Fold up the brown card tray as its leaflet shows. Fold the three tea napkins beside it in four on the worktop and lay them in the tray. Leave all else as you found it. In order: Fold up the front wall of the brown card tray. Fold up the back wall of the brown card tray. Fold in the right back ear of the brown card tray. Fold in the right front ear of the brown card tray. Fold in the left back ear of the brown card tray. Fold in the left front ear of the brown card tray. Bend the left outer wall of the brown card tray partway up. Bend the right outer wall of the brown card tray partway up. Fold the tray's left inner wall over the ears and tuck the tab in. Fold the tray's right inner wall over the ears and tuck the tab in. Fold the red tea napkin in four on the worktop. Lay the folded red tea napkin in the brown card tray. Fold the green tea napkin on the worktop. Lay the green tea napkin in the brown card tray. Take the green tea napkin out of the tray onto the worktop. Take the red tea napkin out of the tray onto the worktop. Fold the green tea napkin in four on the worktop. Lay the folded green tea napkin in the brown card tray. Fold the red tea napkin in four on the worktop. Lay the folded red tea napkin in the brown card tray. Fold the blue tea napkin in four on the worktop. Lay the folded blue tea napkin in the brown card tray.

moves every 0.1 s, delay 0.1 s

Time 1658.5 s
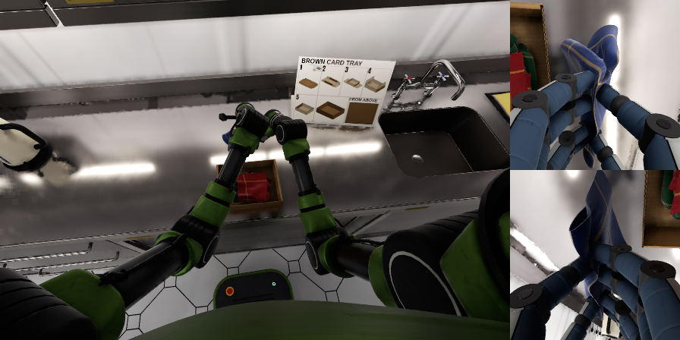C562 R498679387449583525494525403000t500492646i512504648m488505648e545652272 L483673386477594526500473596000t500509647i512492649m488493648e461642277

R499512499 L499513499501500498500
R500512499500500498500 L499513498
R500512499 L499513498
R500512499500500498500 L499513498500499498500
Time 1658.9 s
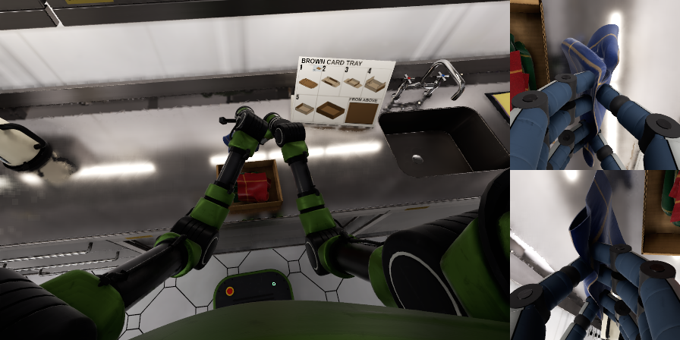C562 R498683387450583524494525403000t500492646i512504648m488505648e545652272 L483677386478594526499473596000t500509647i512492649m488493648e460643276

R500513498500499498500 L499513499
R499513498 L499513498500500498500
R499512499500500498500 L498514498500500498500
R499512498501500498500 L498514497501500498500
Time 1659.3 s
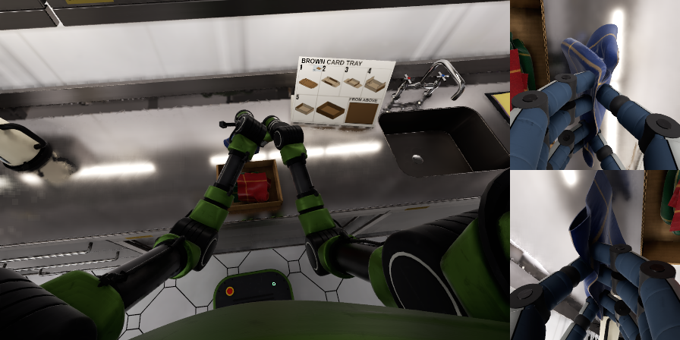C562 R498687387452584524496525403000t500492646i512504648m488505648e545652272 L483682386479594526498473596000t500509647i512492649m488493648e460643275

R499512496501500498500 L498514496501500497500
R500512492502500497500 L499513492502500497500
R500512488502500497500 L499513488502500497500
R500512484502500497500 L499513484502500497500
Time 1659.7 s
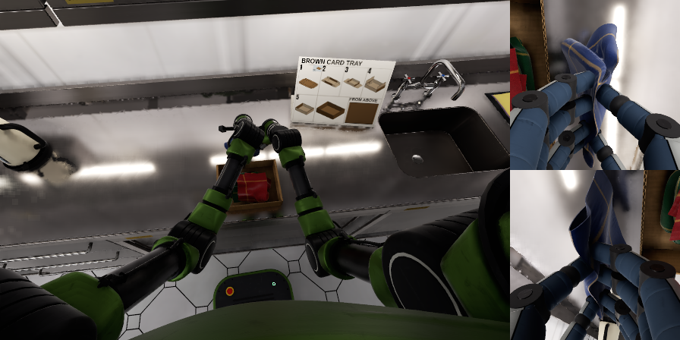C561 R503690390454585525497526404000t500492646i512504648m488505648e550651275 L487686389482595527497472596000t500509647i512492649m488493648e463644277

R499511481503500496500 L499512481503500497500
R499509480503500497500 L498512479503500497500
R499508479504500497500 L498510478504500497500
R499506479504500497500 L498508478504500497500
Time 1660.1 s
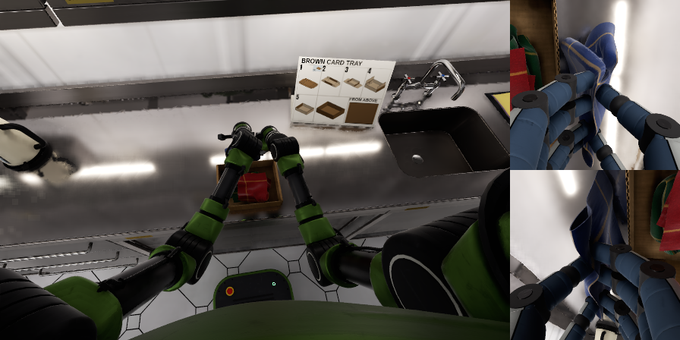C562 R498695381457586527498529404000t500492646i512504648m488505648e546653266 L483690380485594529497470595000t500509647i512492649m488493648e456647268

R500506477505500497500 L498508477505500497500
R500505477505500497500 L499507476505500497500
R500506476505501497500 L499507476505500497500
R499505477506501497500 L499507476505500497500
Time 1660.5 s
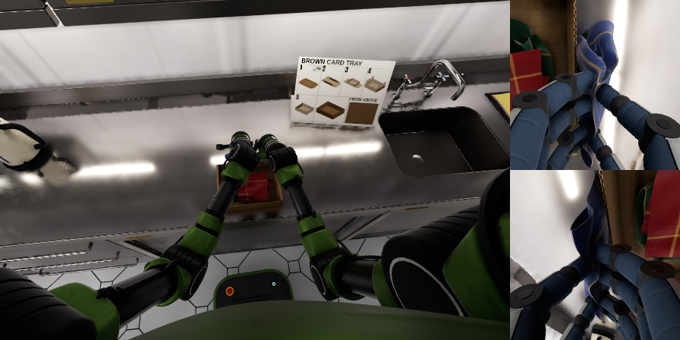C562 R498697375460586531499533406000t500492646i512504648m488505648e548654259 L482693373488593534495466594000t500509647i512492649m488493648e453650260

R499506477506501497500 L498508476505501497500
R499506478506500497500 L498509477506501497500
R499508477506500497500 L498510477506500497500
R498507478506500496500 L498510478506500496500
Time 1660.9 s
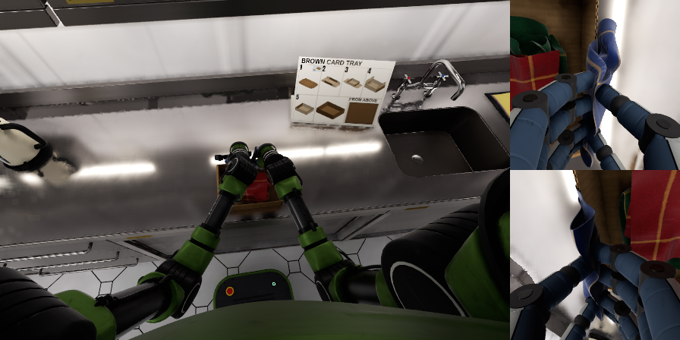C562 R498699368463585537499539408000t500492646i512504648m488505648e550654251 L482696367491592539495461592000t500509647i512492649m488493648e449653251

R498507478506500496500 L498510478506500496500
R498507479506500496500 L497510478506501496500
R498507480506500497500 L497510479506501497500
R498507480505501497500 L497509479505500497500
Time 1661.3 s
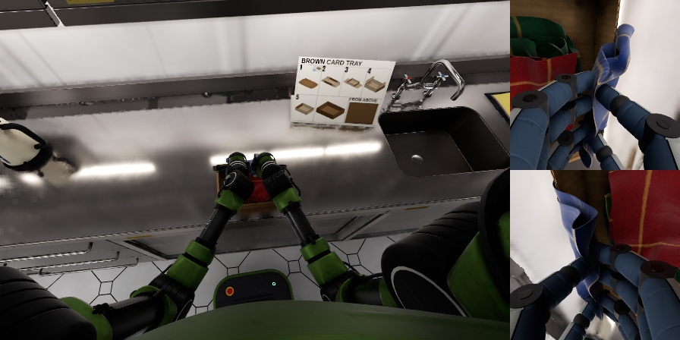C562 R497701362466584542501545411000t500492646i512504648m488505648e553654245 L482699360495589545493455589000t500509647i512492649m488493648e445654243

R498506481505501497500 L497509480505500497500
R498506481504501497500 L497508481504500497500
R498506482504501497500 L497508482504501497500
R498506482504501497500 L497508483504501497500
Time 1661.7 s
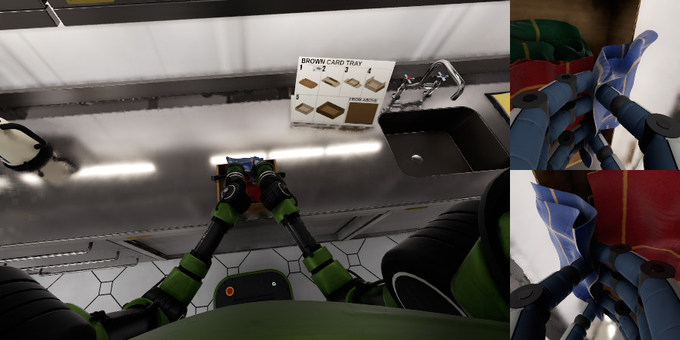C562 R497704356470583547502549413000t500492646i512504648m488505648e556654241 L481702355498587550492450586000t500509647i512492649m488493648e442654236

R498505483504501497500 L498508483504501497500
R498504484503501497500 L497507483503501497500
R498504485503500497500 L498506484503501497500
R499503486503500497500 L498505485503500497500
